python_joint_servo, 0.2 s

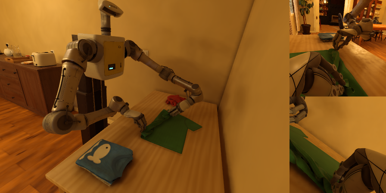R joints 15 43 -81 123 -45 -83 95, 435 -131 796, 46 0 -89, 89 -1 46, 0, tips 19 49 131, 25 59 134, 6 57 134, -11 55 131. L joints 51 32 -49 66 113 -96 -47, 544 134 823, -65 1 -76, 10 99 -7, 0, tips 19 -50 132, 27 -62 136, 5 -58 134, -12 -54 131. Torso joints 745. Base. Camera 716 -770 1313, -37 84 -39, 90 43 8
right.servo_j([0.265, 0.746, -1.419, 2.145, -0.777, -1.441, 1.664])
right.gripper.move(0.000)
right.move_thumb(0.019, 0.049, 0.131)
right.move_index(0.025, 0.059, 0.134)
right.move_middle(0.006, 0.057, 0.134)
right.move_ring(-0.011, 0.055, 0.131)
left.servo_j([0.892, 0.551, -0.851, 1.152, 1.968, -1.673, -0.813])
left.gripper.move(0.000)
left.move_thumb(0.019, -0.050, 0.132)
left.move_index(0.027, -0.062, 0.136)
left.move_middle(0.005, -0.058, 0.134)
left.move_ring(-0.012, -0.054, 0.131)
torso.move(0.745)
base.move(0.000, 0.000, 0.000)

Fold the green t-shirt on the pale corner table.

right.servo_j([0.269, 0.751, -1.414, 2.168, -0.758, -1.453, 1.645])
right.move_thumb(0.019, 0.057, 0.128)
right.move_index(0.024, 0.052, 0.132)
right.move_middle(0.006, 0.056, 0.133)
right.move_ring(-0.011, 0.056, 0.131)
left.servo_j([0.848, 0.640, -0.848, 1.372, 1.965, -1.589, -0.715])
left.move_thumb(0.022, -0.083, 0.111)
left.move_index(0.021, -0.036, 0.123)
left.move_middle(0.005, -0.049, 0.129)
torso.move(0.743)
